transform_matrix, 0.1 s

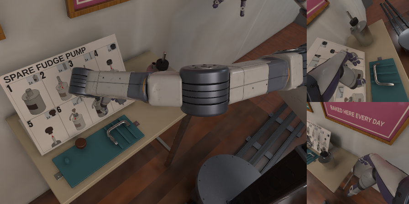R 476 149 355, -33 33 -89, 80 60 -8, 96, tips 15 -12 123, 21 106 124, 4 106 125, -13 107 122, -28 104 102. L 268 686 141, -1 -1 -100, -73 68 0, 53, tips 15 -13 124, 24 -81 125, 7 -81 125, -10 -40 66, -21 -39 60. Base. Camera -247 801 796, 57 -31 -76, -34 -93 13
right matrix: -0.502 0.798 -0.333 0.476 0.733 0.597 0.325 0.149 0.458 -0.081 -0.885 0.355; gripper: 0.096; thumb: 0.015 -0.012 0.123; index: 0.021 0.106 0.124; middle: 0.004 0.106 0.125; ring: -0.013 0.107 0.122; little: -0.028 0.104 0.102
left matrix: -0.685 -0.729 -0.005 0.268 -0.729 0.685 -0.006 0.686 0.008 0.000 -1.000 0.141; gripper: 0.053; thumb: 0.015 -0.013 0.124; index: 0.024 -0.081 0.125; middle: 0.007 -0.081 0.125; ring: -0.010 -0.040 0.066; little: -0.021 -0.039 0.060
base: 0.000 0.000 0.000

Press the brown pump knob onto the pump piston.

right matrix: -0.502 0.798 -0.333 0.476 0.734 0.597 0.325 0.149 0.458 -0.081 -0.885 0.355
left matrix: -0.399 -0.917 -0.006 0.253 -0.917 0.399 0.000 0.715 0.003 0.006 -1.000 0.116; index: 0.024 -0.080 0.125
